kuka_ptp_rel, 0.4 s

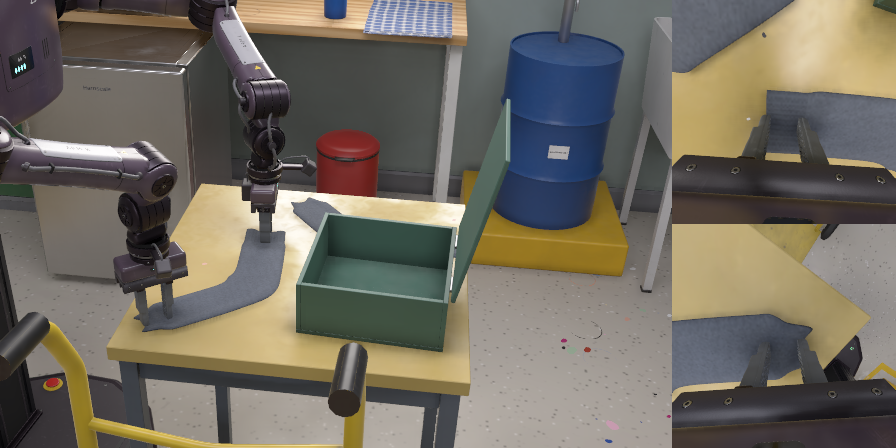R joints 78 44 -107 104 -67 -15 14, 413 -180 14, 1 0 -100, -72 -69 0, 31. L joints 81 26 -107 78 -67 -4 -26, 514 136 14, 0 0 -100, 21 -98 0, 31. Torso joints 781. Base. Camera 947 -1239 862, -18 85 -50, 98 22 3

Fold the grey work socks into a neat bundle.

R: PTP_REL {A1 0.18, A2 -0.02, A3 0.15, A4 0.05, A5 -0.31, A6 0.23, A7 0.11}
R: GRIP(31.1)
L: PTP_REL {A1 0.13, A2 -0.15, A3 0.07, A4 -0.41, A5 -0.20, A6 0.30, A7 -0.22}
